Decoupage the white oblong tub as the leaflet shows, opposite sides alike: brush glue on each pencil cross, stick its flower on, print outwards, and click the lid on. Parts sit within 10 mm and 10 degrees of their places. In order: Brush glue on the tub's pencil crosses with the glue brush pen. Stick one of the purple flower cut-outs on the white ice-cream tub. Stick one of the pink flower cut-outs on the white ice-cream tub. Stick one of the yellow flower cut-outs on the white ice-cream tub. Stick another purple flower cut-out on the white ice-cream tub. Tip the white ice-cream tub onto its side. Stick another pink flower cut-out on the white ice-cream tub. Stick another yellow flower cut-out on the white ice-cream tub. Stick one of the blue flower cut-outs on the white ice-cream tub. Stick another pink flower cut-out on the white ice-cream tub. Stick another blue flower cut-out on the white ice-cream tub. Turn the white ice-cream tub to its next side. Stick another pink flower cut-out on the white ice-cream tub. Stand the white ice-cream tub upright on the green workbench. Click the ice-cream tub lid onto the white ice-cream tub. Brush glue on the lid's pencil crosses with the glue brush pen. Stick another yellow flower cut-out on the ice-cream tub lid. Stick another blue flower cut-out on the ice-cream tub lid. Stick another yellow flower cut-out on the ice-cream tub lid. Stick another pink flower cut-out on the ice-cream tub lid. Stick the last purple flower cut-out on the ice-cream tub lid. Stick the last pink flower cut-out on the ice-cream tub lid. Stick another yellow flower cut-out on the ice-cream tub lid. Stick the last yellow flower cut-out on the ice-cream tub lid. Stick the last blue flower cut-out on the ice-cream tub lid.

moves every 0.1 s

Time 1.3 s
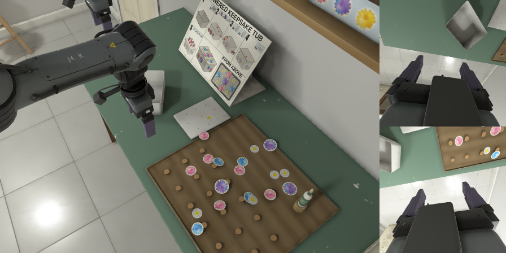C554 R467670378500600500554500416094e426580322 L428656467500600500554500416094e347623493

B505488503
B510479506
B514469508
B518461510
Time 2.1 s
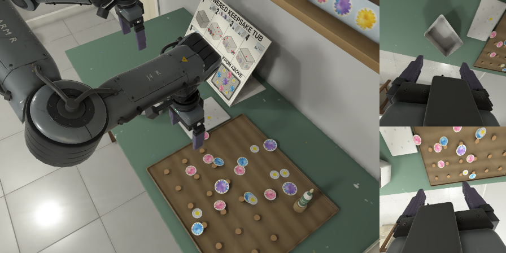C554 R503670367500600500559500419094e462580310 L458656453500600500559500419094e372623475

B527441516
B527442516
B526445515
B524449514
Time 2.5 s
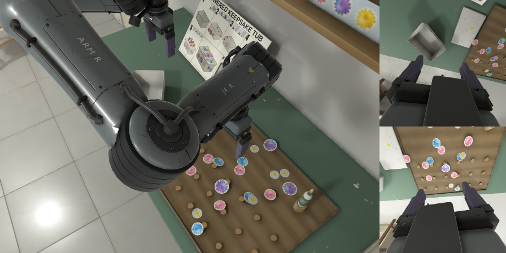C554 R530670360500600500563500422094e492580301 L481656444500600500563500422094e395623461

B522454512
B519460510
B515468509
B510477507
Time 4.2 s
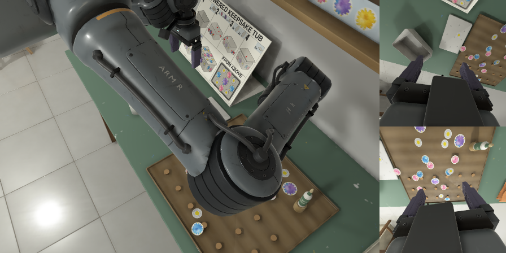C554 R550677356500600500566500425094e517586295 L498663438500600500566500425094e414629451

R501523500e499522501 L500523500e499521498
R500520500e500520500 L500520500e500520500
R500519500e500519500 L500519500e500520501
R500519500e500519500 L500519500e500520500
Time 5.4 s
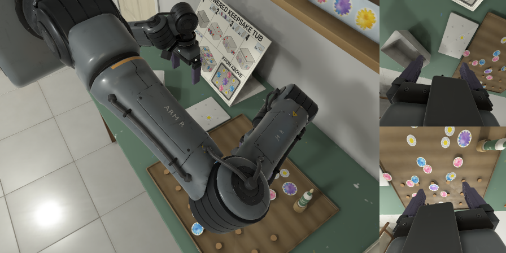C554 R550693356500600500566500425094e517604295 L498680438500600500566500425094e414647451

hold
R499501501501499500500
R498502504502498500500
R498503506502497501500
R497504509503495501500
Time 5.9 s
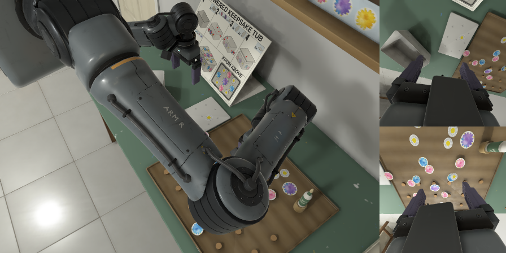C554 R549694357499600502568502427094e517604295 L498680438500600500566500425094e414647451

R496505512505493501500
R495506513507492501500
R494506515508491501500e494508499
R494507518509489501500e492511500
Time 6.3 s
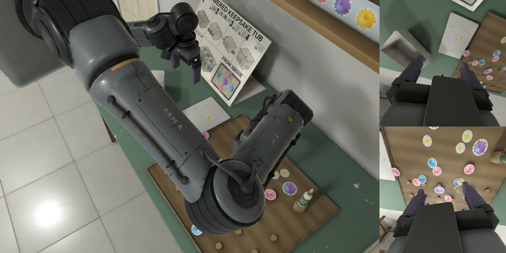C554 R547697363497599511576510436094e515607294 L498680438500600500566500425094e414647451

R494507521510488500500e493510500
R494506522511487498500e492509499
R494506523512486497500e490510498
R494505523513485496500e490511500
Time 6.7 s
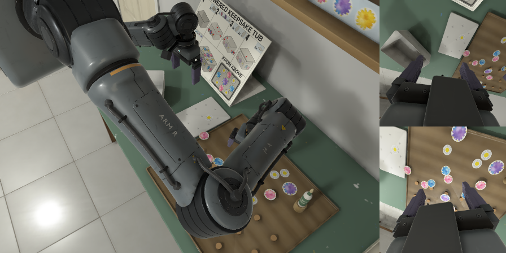C554 R545699372495597525586516452094e512611294 L498680438500600500566500425094e414647451

R496505524514485495500e489511499
R497504524515485493500e488511498
R499502524515484490500e486512498
R500501522515484488500e484512498
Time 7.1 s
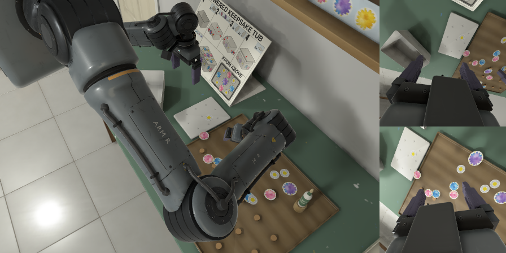C554 R543701384496589546597514482094e506616294 L498680438500600500566500425094e414647451

R502500521515485486500e483512498
R505499518515486484500e482511497
R507498515514486481500e481511497
R509496512513487478500e480511497
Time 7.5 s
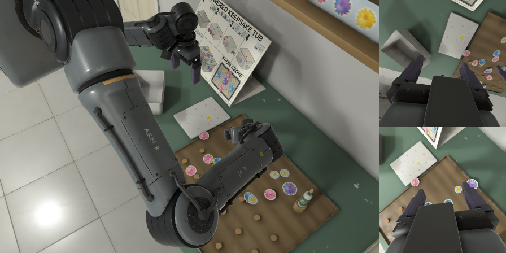C554 R545701391502578563600495503094e499622293 L498680438500600500566500425094e414647451

R511496508512489476500e479510496
R512495504511490474500e477510496
R514494499509492472500e476509497
R515494495506493470500e476508497
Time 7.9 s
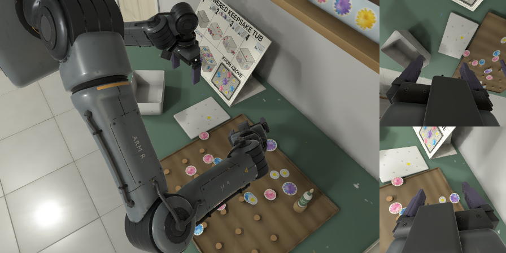C554 R551698394519560578586451516094e489626291 L498680438500600500566500425094e414647451

R516494490503495469500e476507497
R517494484501497468500e475506497
R516495479498498467500e475505497
R515494475496499467500e475505497
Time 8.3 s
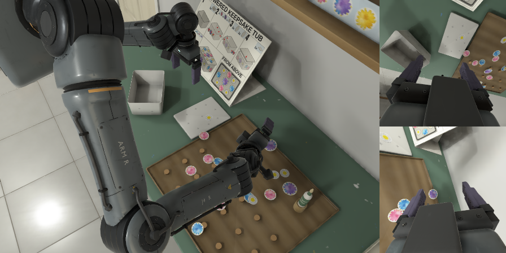C554 R557696389537546581556420519094e478628290 L498680438500600500566500425094e414647451

R513494472493501467500e474504497
R512494468490502467500e474502498
R511494465488503468500e475501498
R509494463487504470500e476500498
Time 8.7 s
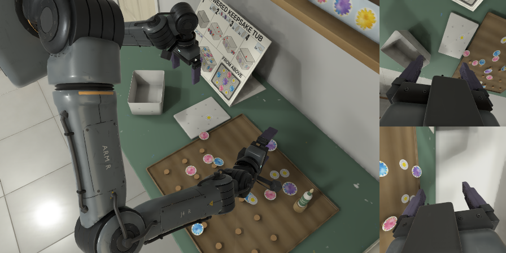C554 R564693373560530574505406533094e467629288 L498680438500600500566500425094e414647451

R506493461485505471500e477500498
R503493461483506472500e477499499
R501493461482506474500e478498499
R500493461481506476500e480498500
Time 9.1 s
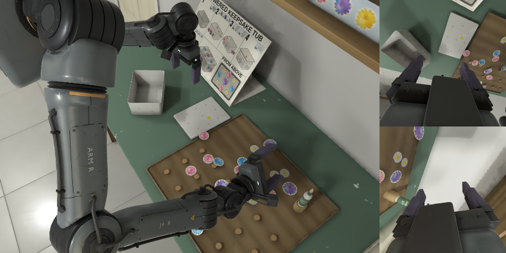C554 R565690356576518563471423557094e457628287 L498680438500600500566500425094e414647451

R498493462481506478500e481498500
R496493464481507480500e482497500
R495493466482507482500e483497500
R495493469483506484500e485498501
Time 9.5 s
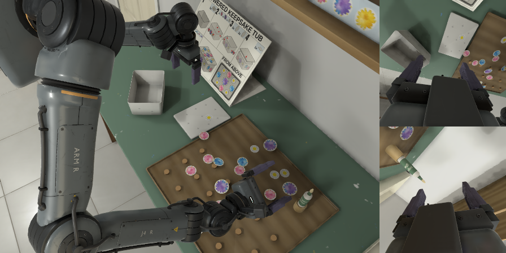C554 R564687341585510552459451577094e449626287 L498680438500600500566500425094e414647451

R495493471483505486500e487497500
R494493474484505487500e488497500
R494494478487505489500e489498501
R494495481489504491500e491498501
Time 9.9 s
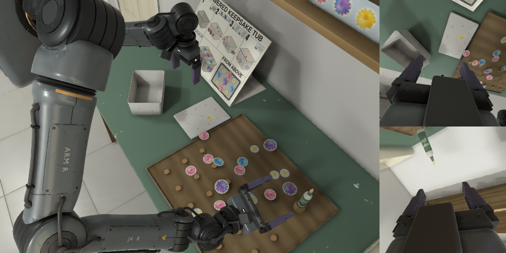C554 R561683327591503542459484590094e444625287 L498680438500600500566500425094e414647451

R495495484490503493500e493498500
R496496488492503495500
R498498492495502497500
R499499496498501498500
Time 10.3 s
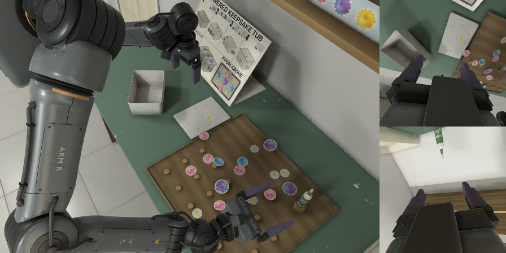C554 R559682322592501539461499592094e442624287 L498680438500600500566500425094e414647451

hold
hold
R505518505500500500460 L487509506502492493460
R511536510499500500460 L474518512505484486460
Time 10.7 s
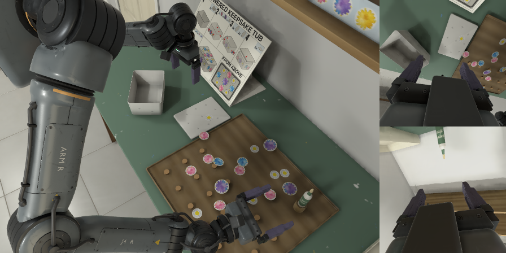C554 R561685322592500538462500592094e443626289 L497681439505600501569498428094e410649453

R513549515500500500460 L464522517507480483460
R516554515500500500462 L463520517506478481500
R516547514 L461518516505477484500
R511536511 L458516515502478489462
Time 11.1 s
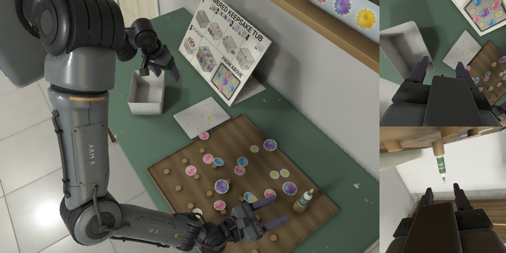C554 R567706328592499539461500592051e456641303 L480690446527595516587483454064e385650468

R506521505 L450515515496481498500
R502507501 L441513513489483508500
L438508511485482513500
L441506511485482514500e464498484
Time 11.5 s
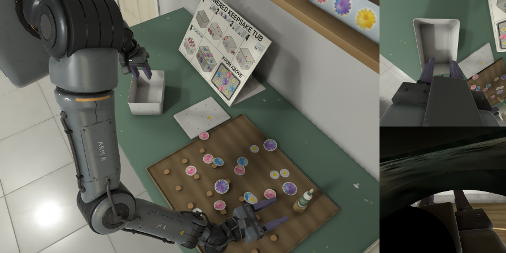C554 R568712330592500538462500592051e460644307 L458695452520597512596483479040e365649467

L456513509489487511500
L474520505494492507500
L488515501497496503500
hold
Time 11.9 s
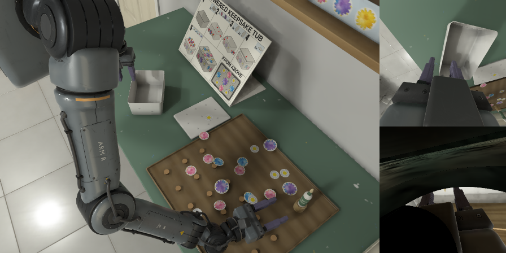C554 R568712330592500538462500592051e460644307 L441701455506600500600494499040e356649457

L500501501
hold
R502500500 L501502500
R511504504 L502512500
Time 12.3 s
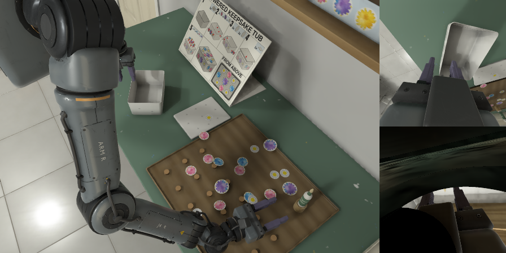C554 R568712330592500538462500592051e460644307 L441702455506600500600494499040e357650457

R523507510 L504522501
R532507513 L504524501
R536507514 L502522501
R531505513 L501518500
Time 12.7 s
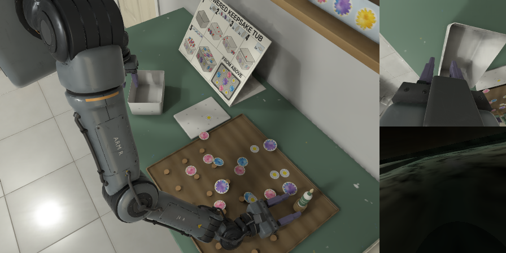C554 R579714334592500538462501592051e473647315 L443711456505600499600495499040e360652439

R524502511 L500513500
R517501507 L499507500
R512501505
R506501503
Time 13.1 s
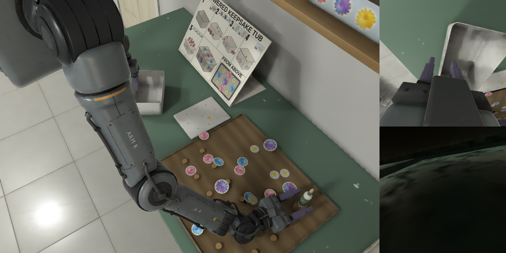C554 R590715338592500538462500592051e481647321 L443716456505600500600495499040e361652432

R502500501
hold
hold
R500500500500500500460 L500500500500500501460
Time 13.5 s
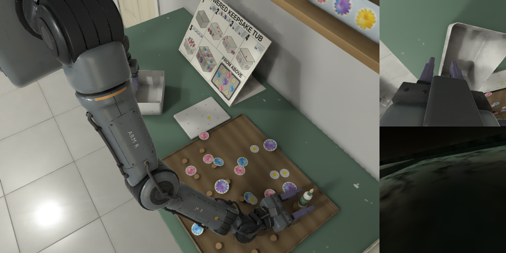C554 R590715339592500538462500592051e482647321 L443715456506600500600494499040e361652432

R500500500500500500460
R500500501500500500460
R500500500
R500500500500500500460 L500500500
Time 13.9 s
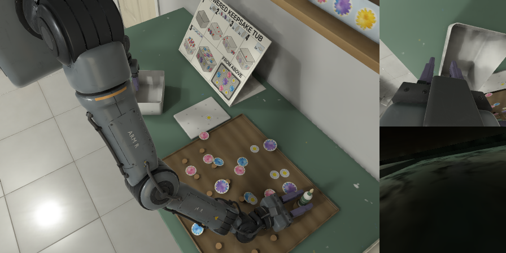C554 R590715339592500538462501592029e482647321 L443716456505600500600495499033e361652434

R500500500500500500471
hold
hold
hold
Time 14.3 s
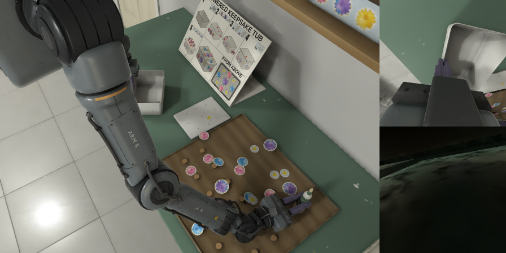C554 R590715339592500538462500592022e482647321 L443715456505600500600495499002e361652434

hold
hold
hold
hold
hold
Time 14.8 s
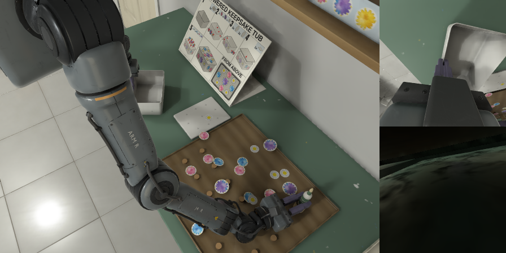C554 R590715339592500538462501592022e482647321 L443715456505600500600495499002e361652434

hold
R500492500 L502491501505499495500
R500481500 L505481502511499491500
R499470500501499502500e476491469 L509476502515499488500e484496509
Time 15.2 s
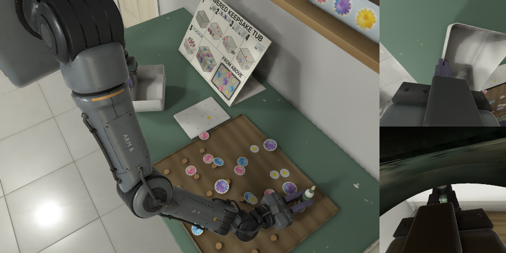C554 R590710339592501538462500592022e478646316 L444710457514598511599486499002e358651436

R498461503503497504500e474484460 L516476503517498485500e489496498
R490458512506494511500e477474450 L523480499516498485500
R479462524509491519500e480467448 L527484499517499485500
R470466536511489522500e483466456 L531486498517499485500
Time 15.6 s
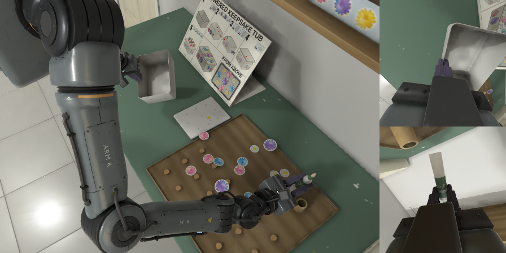C554 R585695344588513546456485589022e467635296 L453702457532589533594467496002e355650434

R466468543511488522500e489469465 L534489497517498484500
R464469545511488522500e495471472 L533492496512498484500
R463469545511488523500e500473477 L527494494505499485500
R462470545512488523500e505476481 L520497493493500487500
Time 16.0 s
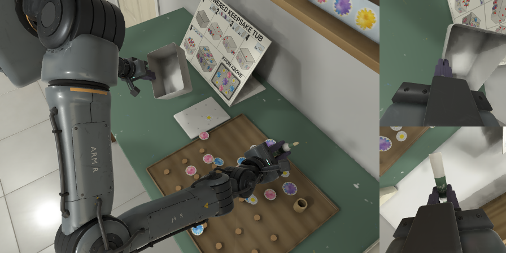C554 R567679366567534566453451573022e464622282 L468698454552571547583445492002e358651432

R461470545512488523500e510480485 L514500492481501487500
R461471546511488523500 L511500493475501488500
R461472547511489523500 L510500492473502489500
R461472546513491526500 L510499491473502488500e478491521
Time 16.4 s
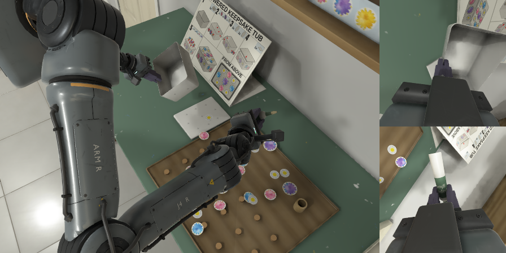C554 R549667386541541581465425556022e469615277 L473698451565573520572432514002e350649441

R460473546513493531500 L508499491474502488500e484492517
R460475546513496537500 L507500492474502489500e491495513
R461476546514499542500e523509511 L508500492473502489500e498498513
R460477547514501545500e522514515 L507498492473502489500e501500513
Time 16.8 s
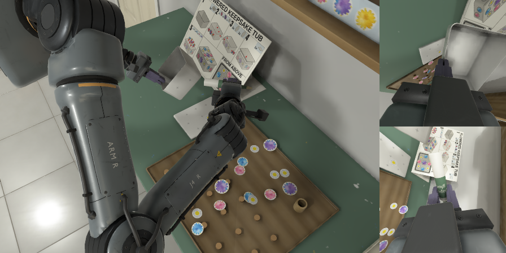C554 R533658404517540590506409540022e478617280 L477698447577564494561430537002e346647447

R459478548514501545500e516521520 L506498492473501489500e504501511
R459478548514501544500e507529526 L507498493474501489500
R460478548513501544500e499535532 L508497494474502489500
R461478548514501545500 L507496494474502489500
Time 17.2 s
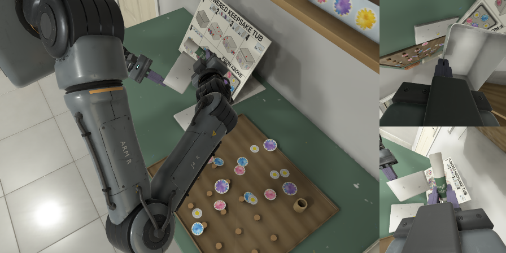C554 R512647427494523597572433520022e481629291 L480696443586539468550443565002e349648451

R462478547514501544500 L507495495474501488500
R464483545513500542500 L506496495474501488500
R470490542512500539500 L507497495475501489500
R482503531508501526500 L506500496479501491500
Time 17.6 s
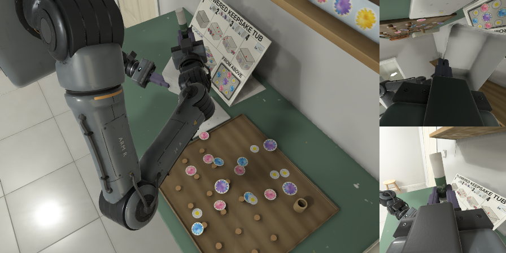C554 R497641446488498599598484511022e472644309 L483695441590509457543465583002e357651451

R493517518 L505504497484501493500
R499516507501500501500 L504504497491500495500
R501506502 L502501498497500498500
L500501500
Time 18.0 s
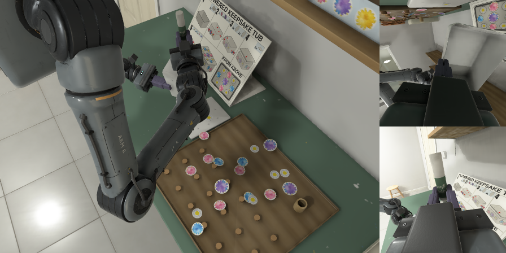C554 R496646449489496599599488511022e469647314 L484696440590499456542473586002e363652452

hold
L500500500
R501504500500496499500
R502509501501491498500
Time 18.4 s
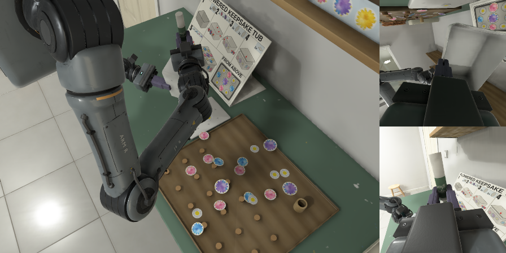C554 R496648449484496599598487515022e471646314 L484696440590499456542472586002e363652452

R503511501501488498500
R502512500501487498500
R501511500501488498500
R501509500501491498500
